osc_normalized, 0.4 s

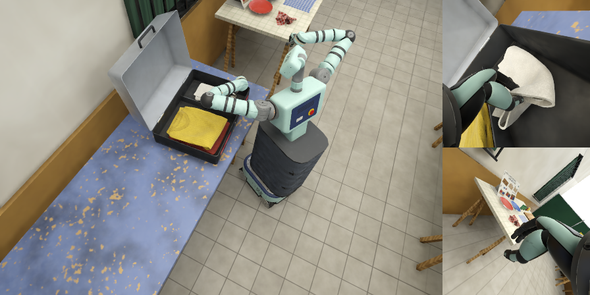R 453 -324 268, 21 -15 -97, 79 -55 25, 26, tips 13 20 104, 18 58 105, 4 59 105. L 429 215 74, -6 -3 -100, -85 -51 7, 2, tips 11 -35 102, 17 -49 105, 8 -51 106. Base. Camera -554 1020 1536, 40 -32 -86, -57 -82 4

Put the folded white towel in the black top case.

[0.000, 0.000, 0.000, 0.000, 0.000, 0.000, 0.35, 0.000, 0.000, 0.000, 0.000, 0.000, 0.000, 0.000, 0.000, 0.000, -0.030, -0.024, -0.157, -0.005, 0.006, 0.046, 1.00, 0.000, 0.000, 0.000, 0.000, 0.000, 0.000, 0.000, 0.000, 0.000, 0.000, 0.000, 0.000]
